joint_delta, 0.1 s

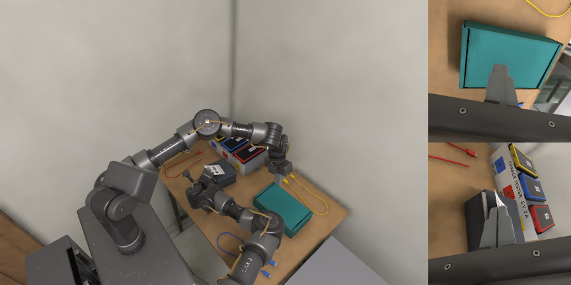R joints 76 -16 -101 96 -21 -70 44, 457 286 115, 68 62 -38, 53 -7 85, 0. L joints 108 0 -122 56 -56 39 -19, 660 31 147, 2 -26 -96, 7 -96 26, 0. Torso joints 661. Base. Camera 83 -337 1018, 40 59 -70, 81 -58 -3

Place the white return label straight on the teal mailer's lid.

R514537539548473507485501 L500498499497500501499501
